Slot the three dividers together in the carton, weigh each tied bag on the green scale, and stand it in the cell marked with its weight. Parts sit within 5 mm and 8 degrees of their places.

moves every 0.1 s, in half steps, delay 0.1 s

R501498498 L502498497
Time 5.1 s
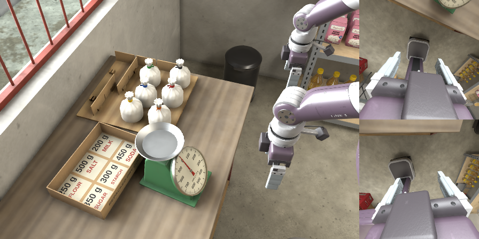C549 R590700466500600500516500599094e629598431 L555689369500600500516500599094e606598337

B500499502
L503498499 B500496507
R504498498 B500492515
B500487523
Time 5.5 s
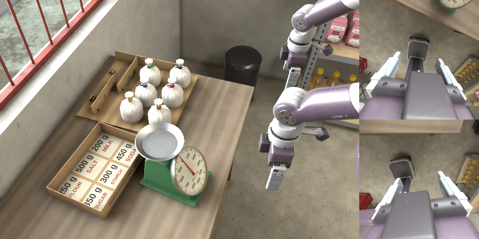C549 R588700466501600500514500599094e628598432 L555689368500600500514500599094e607598337

B500483530
B501479537
B501475544
B501472551
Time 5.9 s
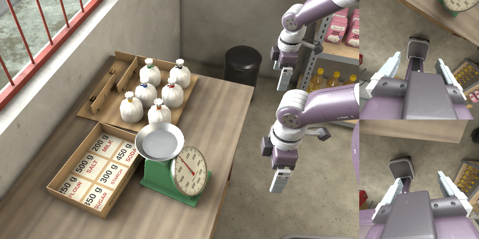C549 R578700466501600500503500600094e622598437 L556689365500600500504500600094e611598341

B501468557
B501465562
B502462567
B503460572
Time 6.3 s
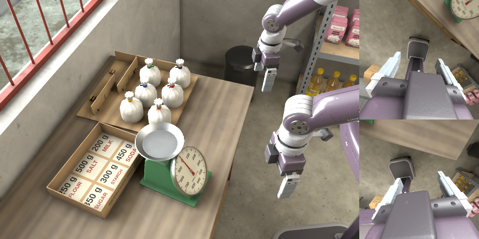C549 R562700465501600500486500599094e611598443 L559689362500600500486500599094e617598347

B503457577
B502456580
B503454582
B503453584
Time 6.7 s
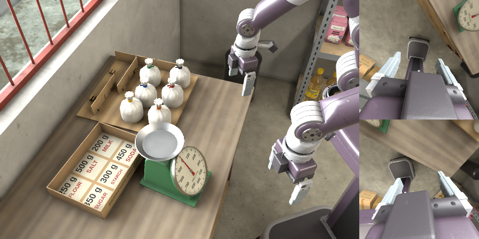C549 R542700459501600500463500593094e594598449 L562689357500600500463500593094e623598356

B503452586
B503452586
B503452586
B503453585
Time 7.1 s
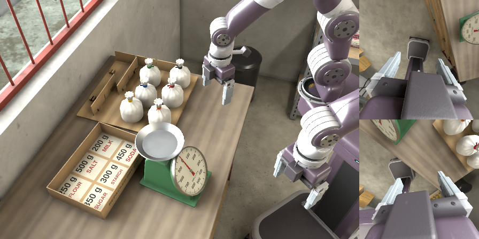C549 R523700447501600500441500581094e576598450 L568689354500600500441500581094e626598368

B503453584
B503454582
B503456579
B503458576
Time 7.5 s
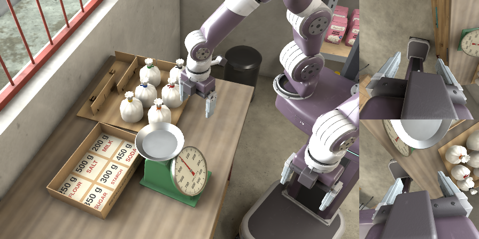C549 R507700431501600500423500564094e558598447 L573689352500600500423500564094e627598379

B502460571
B502463566
B502466561
B501469555
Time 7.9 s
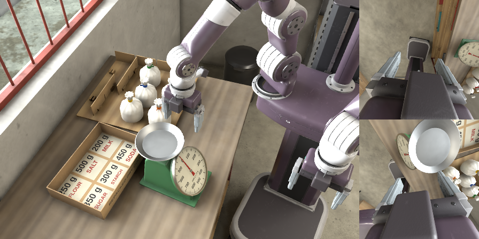C549 R498700416501600500412500548094e544598441 L578689351500600500412500548094e625598389

B501472550
B501476543
B501480536
B500484529
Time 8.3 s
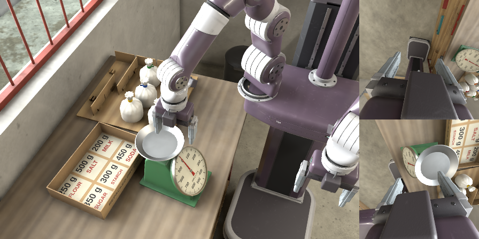C549 R493700405501600500407500536094e536598436 L581689351500600500407500536094e623598395

B500488521
B500493513
B500497506
hold
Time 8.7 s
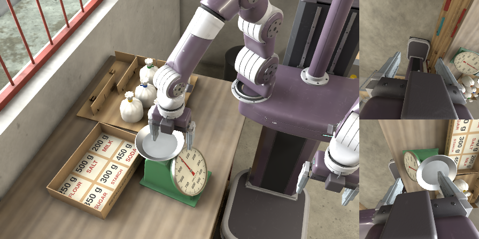C549 R492700401501600500405500532094e534598435 L583689351500600500405500532094e622598396

hold
hold
hold
R499480518500506500500 L490492510497514505500
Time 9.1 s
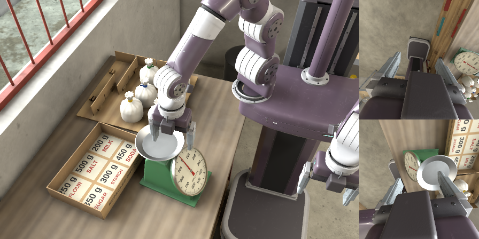C549 R492700401501600500405500532094e533598434 L583689351500600500405500532094e622598397

R494468538499512502493 L478484518497526510500
R489480568497522501500 L476480523496532511500
R486506591497532501488 L476480523496534511500
R482518598496536502500 L471480523496534511500
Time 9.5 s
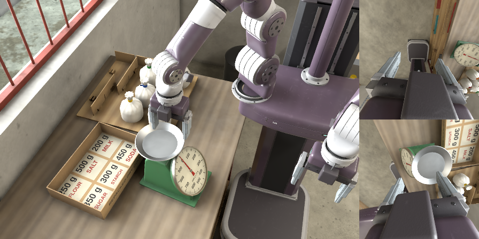C549 R490697413500600498411501546082e536596441 L577685355493600498414495552094e624596400

R481520595498536503495 L470482520496534511500
R483520591501536503500 L470482520495532513500
R485520592501538503495 L472480521495532513500
R484518590500536504500 L474480522495532513500
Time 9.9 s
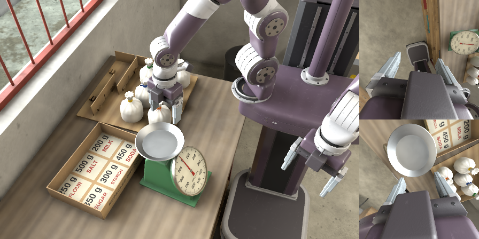C549 R485702432498600496426501568072e535596447 L571682359483599497430490571094e625595404

R484518590500536504495 L474480522495532513500
R483518591501536503500 L474482522493532512500
R482518593501538503496 L472482521493534512500
R482520593501538503500 L472480521493534512500
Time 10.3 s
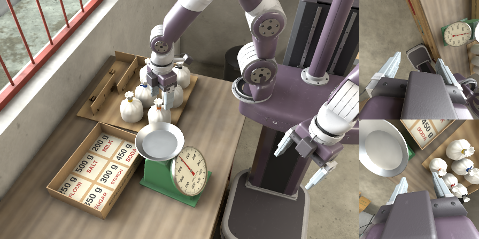C549 R481706451495600496447501585063e532597453 L564678364474597497451489586094e627594406

R483520596500536504494 L473480519493532512500
R482520600502536505500 L475480520493532512500
R480520604502536504495 L474480522493532512500
R481522607502536504500 L474480522493532512500
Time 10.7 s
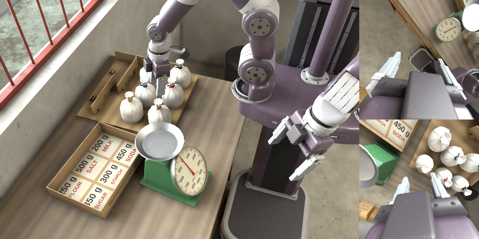C549 R477710472491600496471501596052e526600461 L558674368466594499473491596094e627593408

R479522606502534505494 L472480521492532514500
R479522606502532505500 L472480521492532514500
R481522607502528504495 L474480522490530513500
R481522607502526504500 L475482520490530513500
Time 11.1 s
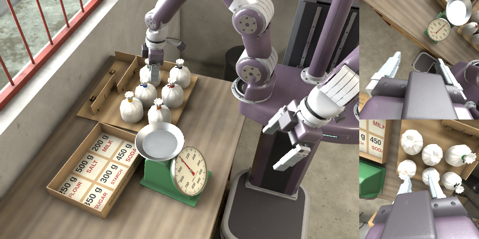C549 R473715491488599498491501600041e521604470 L553671372459591502494495600094e628593409

R479522606502526504494 L478484518493526512500
R479522606504524505500 L487490511496516507500
R479520606503522506495
R479520606502520505500
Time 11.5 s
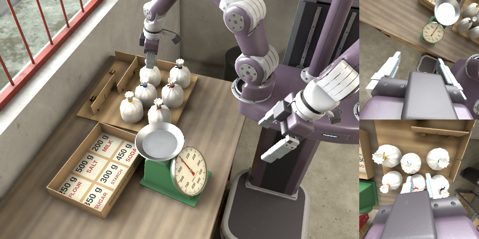C549 R469719513486599501508501600030e516611482 L548668375454588504510500600094e628593410

R479522606502520504494
R479522606504518505500
R480522604504516505495
R480522604504514505500
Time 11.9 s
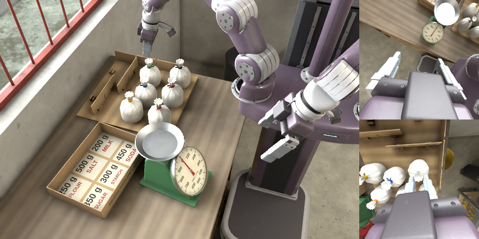C549 R463725538483599503523501597019e512624498 L548668375453588504510500600094e628593410

R480528601503514506496
R482546589502512505500
R486564570502510504500
R491566541
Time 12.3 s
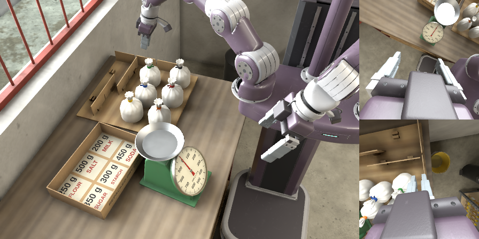C549 R460732555481598505531501595015e510636507 L549668375453588504510500600094e628593410

R498552515
R501528503
hold
hold
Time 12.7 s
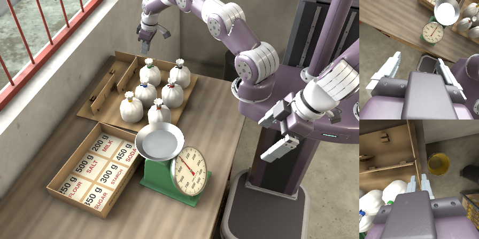C549 R459742559481598506532500595015e508647511 L549668375454588504510500600094e628593410

hold
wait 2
R502498497
R503496495 L505498496
hold
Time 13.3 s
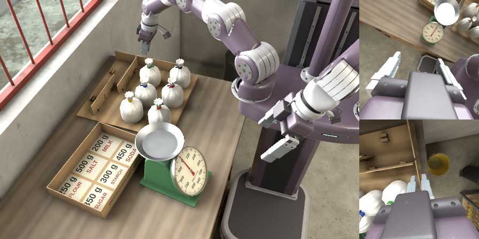C549 R459742559480598506532500595015e508647511 L549668375454588504510500600094e628593410

L502500497
hold
hold
R498514496
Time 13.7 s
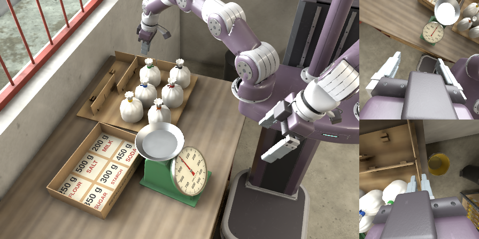C549 R459742559480598506532500595015e508647511 L549668375454588504510500600094e628593410

R498530496
R498538496
R499534497
R502530497
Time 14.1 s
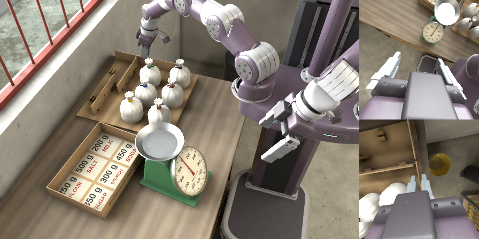C549 R458748559481598506532500595015e507651511 L549668375454588504510500600094e628593410

R501522498
R501512498
hold
hold
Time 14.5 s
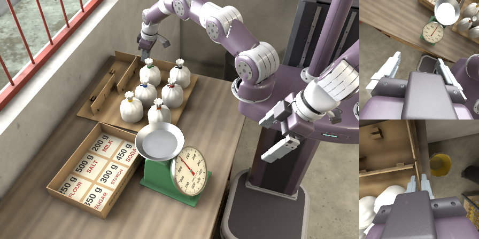C549 R458752558480598506532500595015e506655512 L549668375454588504510500600094e628593410

R502496497500500500485
hold
R501498498
hold
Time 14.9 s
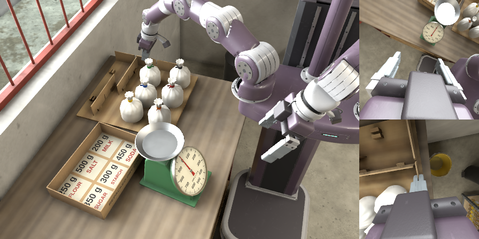C549 R458752558480598506532500595002e506655512 L549668375454588504510500600094e628593410

hold
hold
R506482497
R509464496
R506444497
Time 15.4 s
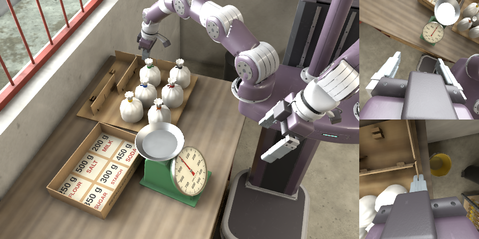C549 R459750558480598507532500595002e507654512 L549668375454588504510500600094e628593410

R505432496500500500500
R501412489500498500500
R498398478500496500500
R493398459500490500500
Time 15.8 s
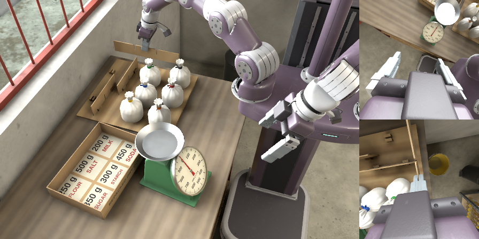C549 R459732556480598507531500595002e510638508 L549668375454588504510500600094e628593410

R488408440498486499500
R482430418499480497500
R480450401499474497500
R477472390498470499500
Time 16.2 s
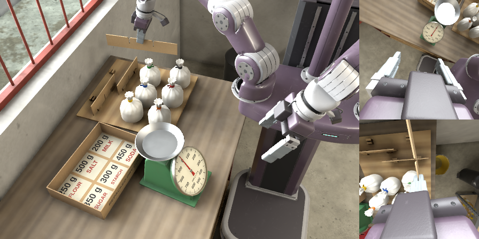C549 R456717541480598505518499598002e511624497 L549668375454588504510500600094e628593410

R476488388498468499500
R474498387498468499500
R475500385498466499500
R475502385497466501500
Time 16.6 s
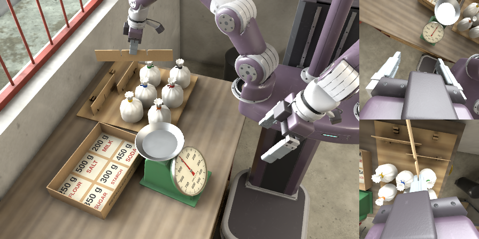C549 R451716521480598501498499600002e509619489 L549668375454588504510500600094e628593410

R477502386497466501500
R477502386498464499500
R477502386498464499500
R475502385499464502500
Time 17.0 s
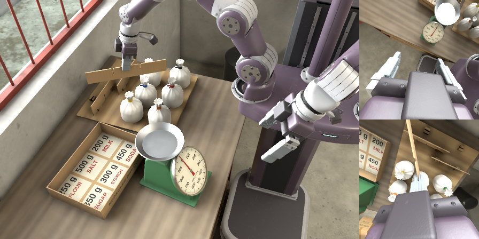C549 R446716497481598495473499596002e507616478 L549668375454588504510500600094e628593410

R477502386499464502500
R477500386498462499500
R477500386498462499500
R477502386497464501500
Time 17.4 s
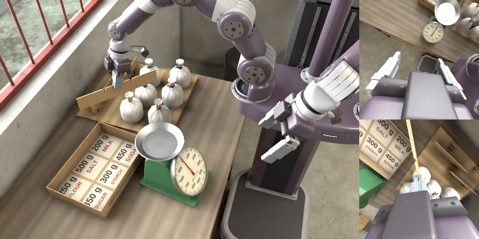C549 R441717474483598490449499586002e503616468 L549668375454588504510500600094e628593410

R477502386497464501500
R478502389499464502500
R478502389499464502500
R477502386497464501500
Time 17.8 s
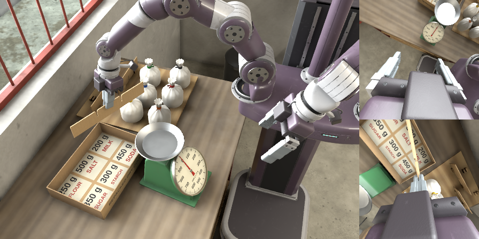C549 R435718448486598486426499567002e498619455 L549668375454588504510500600094e628593410

R479504387497466501500
R479514391499468502500
R479528399499470502500
R484556418497476501500
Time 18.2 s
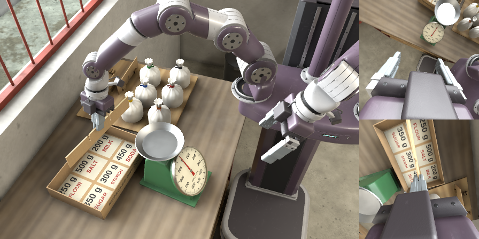C549 R430721425490598483412500548002e493626444 L549668375454588504510500600094e628593410

R489580443497484501500
R494578469
R500558488
R503530499499498502500
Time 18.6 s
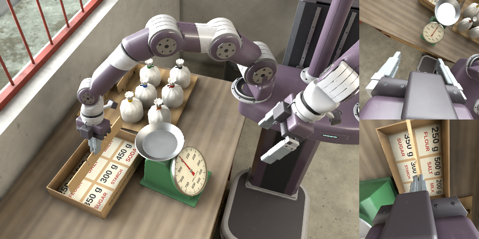C549 R428735417492598482409501542002e488635439 L548668374454588504510500600094e628593410

R503510502
hold
hold
hold
hold
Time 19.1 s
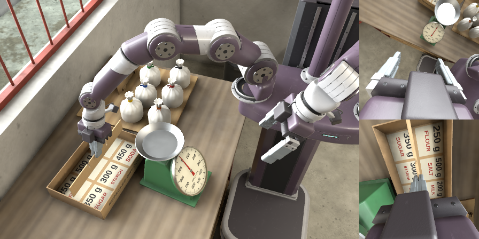C549 R428738417492598481409500541002e487638439 L549668374454588505510500600094e628593410

R503496502
hold
R502496504
hold
hold
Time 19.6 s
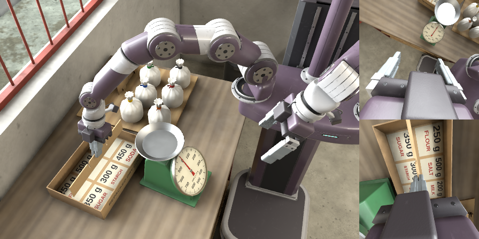C549 R428738418492598481409500541002e487638439 L549668375454588505510500600094e628593410

hold
hold
R502500504504502498500
R502502504505502498500
R501506503
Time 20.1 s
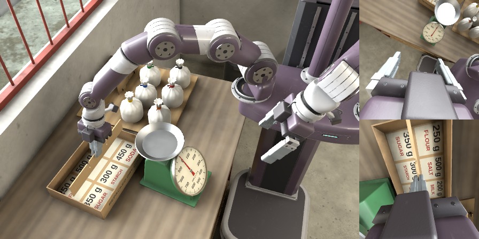C549 R428738418492598482409500542002e487638439 L549668375454588505510500600094e628593410

R502508501
R501508498501500498500
R500506496
R499504493499500502500
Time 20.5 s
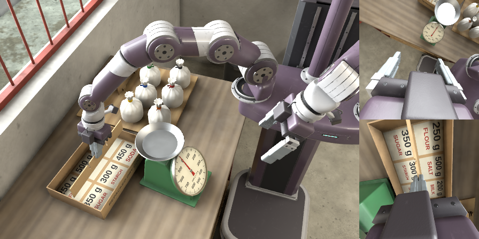C549 R428740418493599484409501542002e486640438 L549668375454588504510500600094e628593410

R502506497496500502500
R502506501496500502500
R504508505496500502500
R504508505496500502500
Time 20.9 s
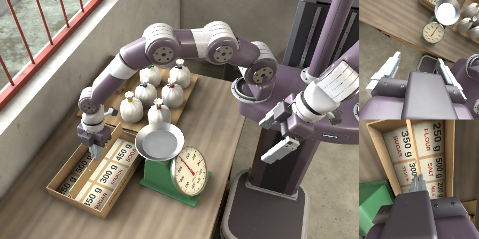C549 R428742417492598482409500542002e485641439 L549668374454588505510500600094e628593410

R502508504
R503508502
R502508501
R502510501
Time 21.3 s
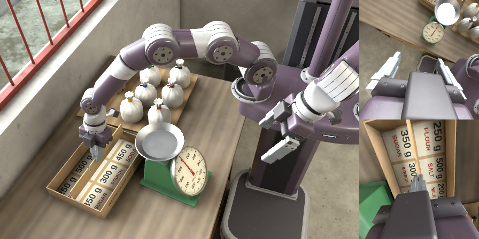C549 R428744418491598481409500542002e485643439 L549668375454588505510500600094e628593410

R502510501
R502508501
R503508502
R503508502
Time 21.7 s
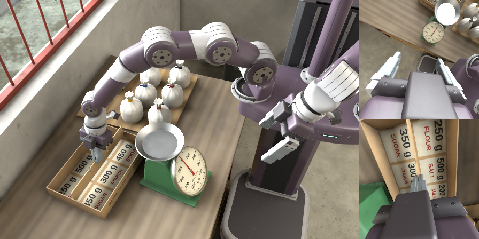C549 R428747418491598481409500542002e484644439 L549668375454588505510500600094e628593410

R502510501
R502510501
R502508501
R503508502
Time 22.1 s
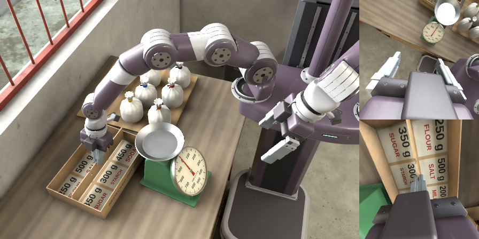C549 R428750418491598481409500542002e484646439 L549668374454588505510500600094e628593410

R503508502
R502510501
R502510501
R502508501
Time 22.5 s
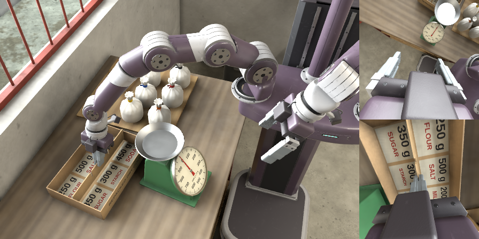C549 R428752418491598481409500542002e483648439 L549668375454588505510500600094e628593410

R502506501
R502506501
hold
hold
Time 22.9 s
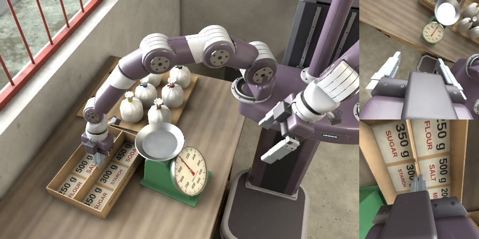C549 R428754418491598481409500542002e483649439 L549668375454588505510500600094e628593410

R503498502498500499514
R503498502498500499507
R502498501
hold
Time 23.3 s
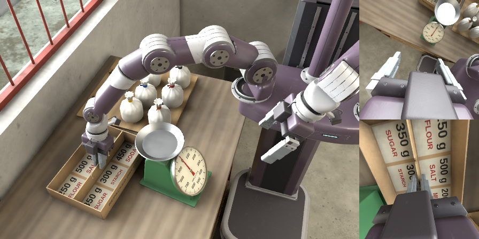C549 R428754418492598481409501542007e483650439 L549668375454588505510500600094e628593410

hold
hold
hold
hold
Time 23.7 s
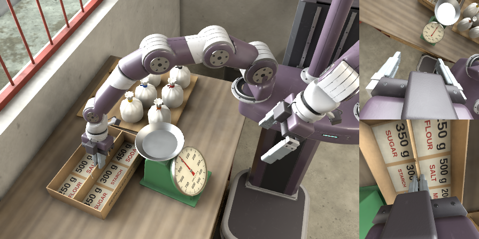C549 R428754418492598481409501542007e483650439 L549668374454588505510500600094e628593410

hold
hold
hold
hold
R502498501500500500508
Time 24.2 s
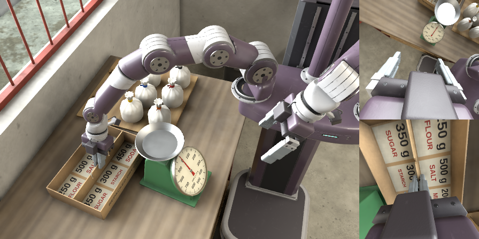C549 R428754418492598481409501542007e483650439 L549668375454588505510500600094e628593410

hold
hold
hold
R503488502
R503464502
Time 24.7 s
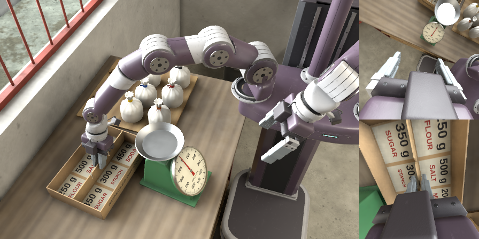C549 R428754418492598481409501542015e483649439 L549668374454588505510500600094e628593410

R501444514501500503500
R496442548504500505500
R490454582507498504500
R488470603509498505500
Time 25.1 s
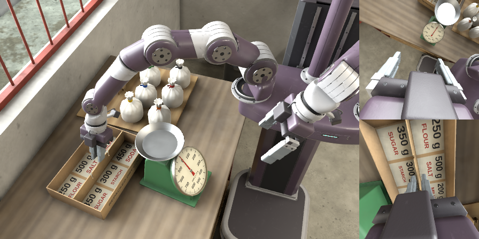C549 R427745422490598482409498542015e485642441 L549668374454588505510500600094e628593410

R484482613509498505500
R486488614511498504500
R486486614511498504500
R485486616511498504500
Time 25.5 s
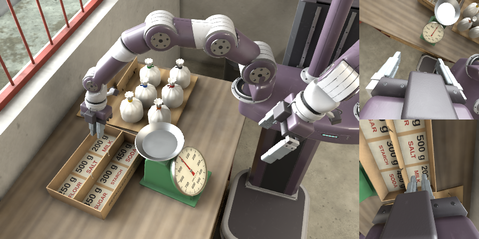C549 R424741447487598489409492540015e485639455 L548668375454588505510500600094e628593410

R485486616511498504500
R488486615512498502500
R488486615512498502500
R486486614513498501500
